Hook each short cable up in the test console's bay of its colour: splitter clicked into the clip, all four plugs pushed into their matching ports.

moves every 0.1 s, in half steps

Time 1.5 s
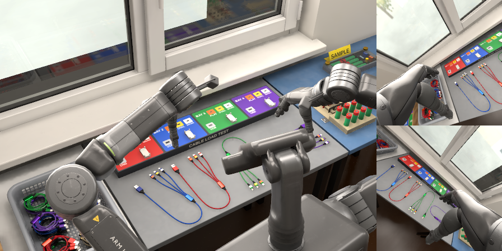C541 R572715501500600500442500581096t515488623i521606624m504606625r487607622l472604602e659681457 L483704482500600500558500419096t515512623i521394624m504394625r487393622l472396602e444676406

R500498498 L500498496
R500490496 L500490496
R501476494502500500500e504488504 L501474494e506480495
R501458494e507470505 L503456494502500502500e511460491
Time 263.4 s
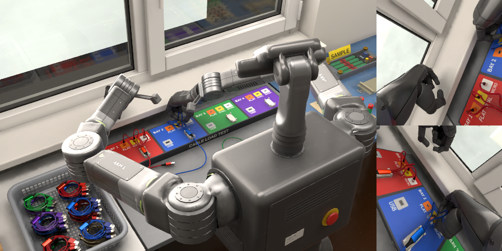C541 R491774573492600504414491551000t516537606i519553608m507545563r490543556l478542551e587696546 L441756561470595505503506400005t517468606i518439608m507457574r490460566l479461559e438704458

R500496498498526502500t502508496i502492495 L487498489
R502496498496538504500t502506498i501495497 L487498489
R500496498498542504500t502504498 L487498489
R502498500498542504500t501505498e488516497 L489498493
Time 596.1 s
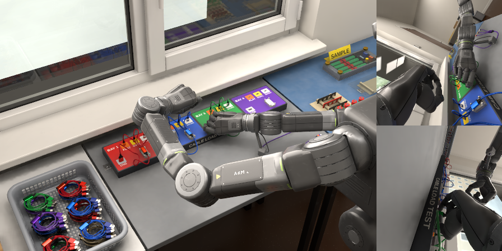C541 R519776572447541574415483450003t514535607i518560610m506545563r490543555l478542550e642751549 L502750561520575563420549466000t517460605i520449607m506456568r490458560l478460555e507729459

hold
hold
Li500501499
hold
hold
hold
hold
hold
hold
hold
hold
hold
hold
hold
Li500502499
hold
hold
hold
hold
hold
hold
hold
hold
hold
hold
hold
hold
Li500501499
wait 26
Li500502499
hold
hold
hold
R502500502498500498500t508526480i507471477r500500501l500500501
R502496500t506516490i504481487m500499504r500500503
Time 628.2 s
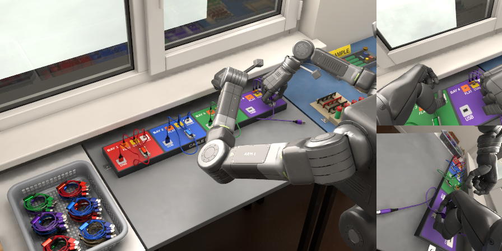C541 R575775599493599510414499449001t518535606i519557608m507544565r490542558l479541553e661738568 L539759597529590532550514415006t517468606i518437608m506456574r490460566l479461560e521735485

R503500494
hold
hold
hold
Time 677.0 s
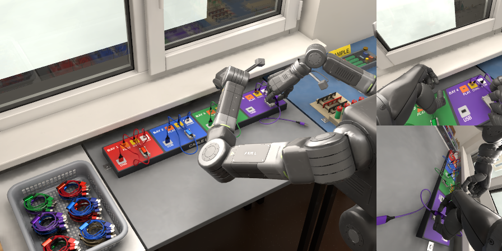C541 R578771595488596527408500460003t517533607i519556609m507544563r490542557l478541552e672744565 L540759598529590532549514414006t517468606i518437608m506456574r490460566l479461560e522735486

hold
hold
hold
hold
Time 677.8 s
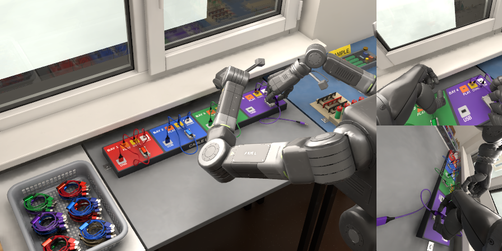C541 R578771595488596527408500460003t517533607i519556609m507544563r490542557l478541552e672744565 L540759598529590532549514414006t517468606i518437608m506456574r490460566l479461560e522735486

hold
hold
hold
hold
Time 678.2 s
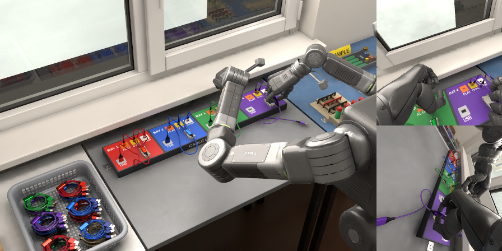C541 R578771595488596527408500460003t517533607i519556609m507544563r490542557l478541552e672744565 L540759598529590532549514414006t517468606i518437608m506456574r490460566l479461560e522735486

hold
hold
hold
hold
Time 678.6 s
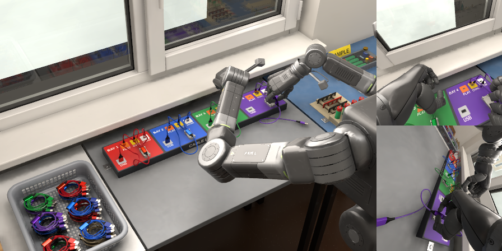C541 R578771595488596527408500460003t517533607i519556609m507544563r490542557l478541552e672744565 L540759598529590532549514414006t517468606i518437608m506456574r490460566l479461560e522735486

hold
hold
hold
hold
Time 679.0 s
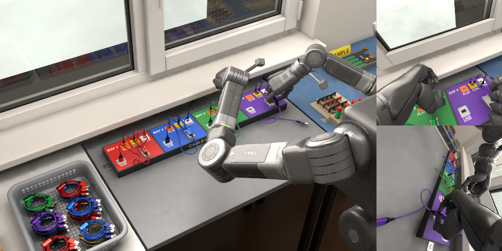C541 R578771595488596527408500460003t517533607i519556609m507544563r490542557l478541552e672744565 L540759598529590532549514414006t517468606i518437608m506456574r490460566l479461560e522735486

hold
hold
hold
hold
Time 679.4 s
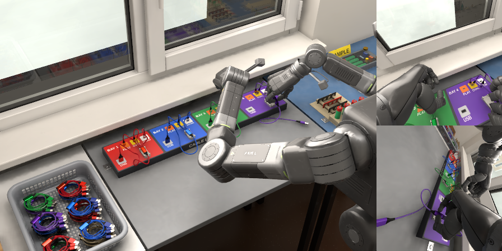C541 R578771595488596527408500460003t517533607i519556609m507544563r490542557l478541552e672744565 L540759598529590532549514414006t517468606i518437608m506456574r490460566l479461560e522735486

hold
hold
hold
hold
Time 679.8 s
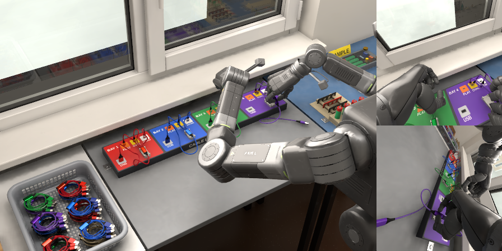C541 R578771595488596527408500460003t517533607i519556609m507544563r490542557l478541552e672744565 L540759598529590532549514414006t517468606i518437608m506456574r490460566l479461560e522735486

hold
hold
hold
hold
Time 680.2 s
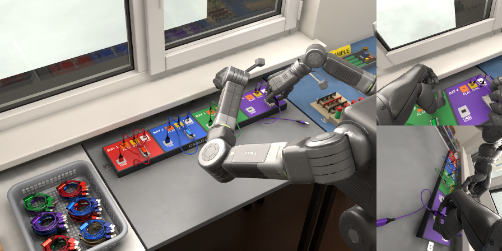C541 R578771595488596527408500460003t517533607i519556609m507544563r490542557l478541552e672744565 L540759598529590532549514414006t517468606i518437608m506456574r490460566l479461560e522735486

R498480498498496498500t499504497m500501500r499501500l500501500
R498464500494492497500i501493496
R494450505487492495500t499504496r500501499l500501499
R493444509481492492500
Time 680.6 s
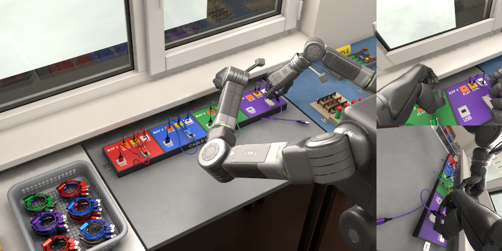C541 R577765596489597522410500456003t517533607i518556609m507545563r490543557l478542551e669740567 L540759598529590532549514414006t517468606i518437608m506456574r490460566l479461560e522735486

R489438515477492486500m500500499
R490440517472492483500
R488442517468492481500
R488448519466494481500
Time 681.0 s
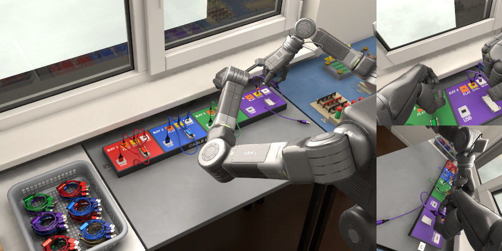C541 R575755598498600505413501452003t517533607i518557609m507545563r490543556l478542551e656728573 L540759598529590532549514414006t517468606i518437608m506456574r490460566l479461560e522735486

R488450519468496481500
R488454519470498483500
R490462517477498486500
R495474511485500489500
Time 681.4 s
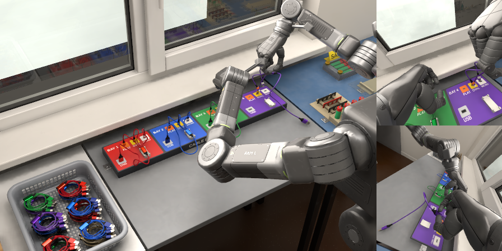C541 R573744602512597480414500449003t517533607i518557609m507545562r490543556l478542551e640710574 L540759598529590532549514414006t517468606i518437608m506456574r490460566l479461560e522735485

R500484504491500495500
hold
hold
hold
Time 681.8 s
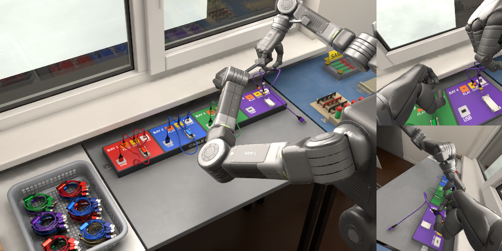C541 R572742603514596476414500449003t517533607i518557609m507545562r490543556l478542551e636704573 L540759598529590532549514414006t517468606i518437608m506456574r490460566l479461560e522735485

hold
hold
hold
R504500498
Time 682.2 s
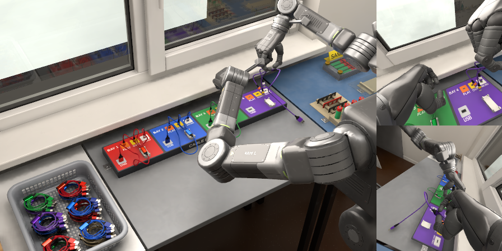C541 R572742603514596476414500449003t517533607i518557609m507545562r490543556l478542551e636705573 L540759598529590532549514414006t517468606i518437608m506456574r490460566l479461560e522735485

hold
hold
R502496498
hold
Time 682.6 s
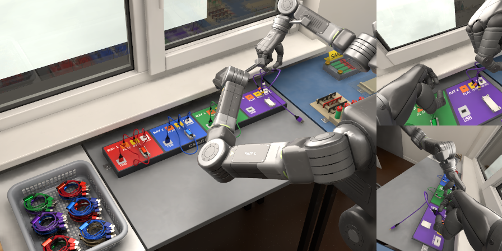C541 R573743603514596476414500449003t517533607i518557609m507545562r490543556l478542551e636705573 L540759598529590532549514414006t517468606i518437608m506456574r490460566l479461560e522735485

hold
hold
hold
hold
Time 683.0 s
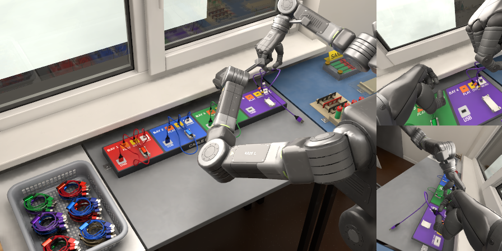C541 R572743603514596476414500449003t517533607i518557609m507545562r490543556l478542551e636704573 L540759598529590532549514414006t517468606i518437608m506456574r490460566l479461560e522735485

hold
hold
hold
hold
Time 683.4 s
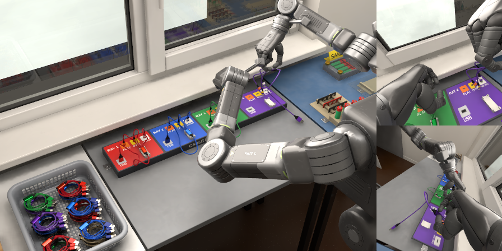C541 R572743603514596476414500449003t517533607i518557609m507545562r490543556l478542551e636704573 L540759598529590532549514414006t517468606i518437608m506456574r490460566l479461560e522735485

hold
hold
hold
Rt499503498i502491495
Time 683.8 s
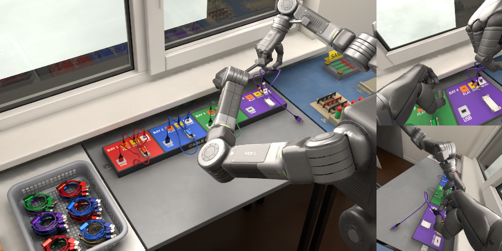C541 R572743603514596476414500449003t517533607i518557609m507545562r490543556l478542551e636704573 L540759598529590532549514414006t517468606i518437608m506456574r490460566l479461560e522735485

hold
R504498496506500503500t499504497i502490494
R505500491517500508500t500505497i502489494
R509504489526502516500i502490494
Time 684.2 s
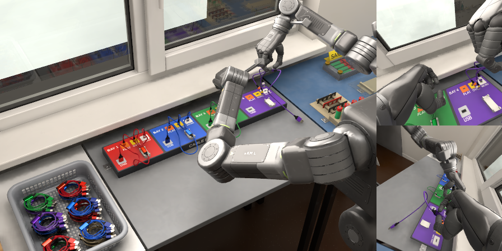C541 R572743603512598482414500449003t516533607i519556609m507545562r490543556l478542551e640709574 L540759598529590532549514414006t517468606i518437608m506456574r490460566l479461560e522735485

R511504487532502519500
R511504485534500523500
R510504483536498523500
R510506483538500523500
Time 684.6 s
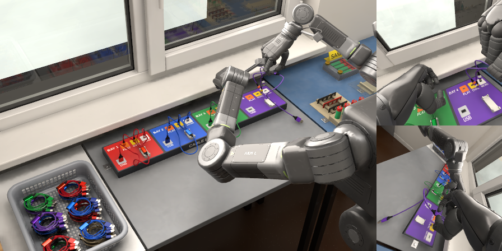C541 R574745601497600506414500449003t517533607i520556609m507545562r490543556l478542551e655723575 L540759598529590532549514414006t517468606i518437608m506456574r490460566l479461560e522735485

R508506483538500525500
R508508483536500525500
R509508485536498523500
R509508487534498519500
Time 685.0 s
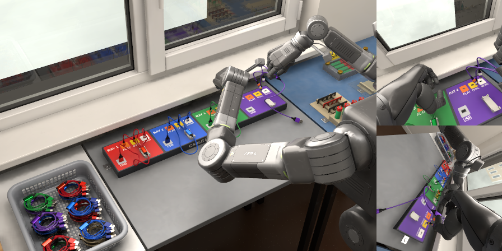C541 R575746599481593533414500449003t517533607i520556609m507545562r490543556l478542551e667734572 L540759598529590532549514414006t517468606i518437608m506456574r490460566l479461560e522735485

R507506489528500517500
R505504491519500512500
hold
R500498498502500502500
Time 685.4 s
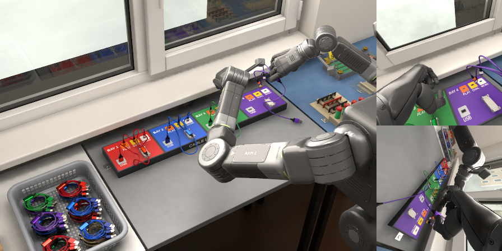C541 R576747598473585546414500449003t517533607i520556609m507545562r490543556l478542551e673738569 L540759598529590532549514414006t517468606i518437608m506456574r490460566l479461560e522735486

hold
hold
hold
hold
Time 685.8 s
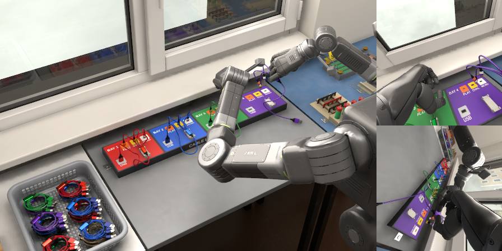C541 R575747598473585546414500449003t517533607i520556609m507545562r490543556l478542551e673738569 L540759598529590532549514414006t517468606i518437608m506456574r490460566l479461560e522735486

hold
R500496498
hold
hold
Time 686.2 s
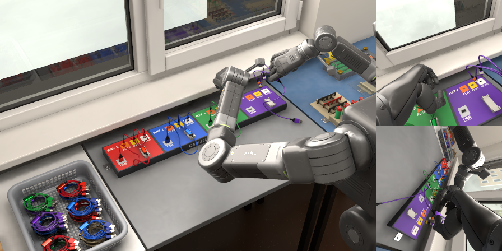C541 R575747598473585546414500449003t517533607i520556609m507545562r490543556l478542551e673738569 L540759598529590532549514414006t517468606i518437608m506456574r490460566l479461560e522735486

hold
R496510504
R493520511
R491528511
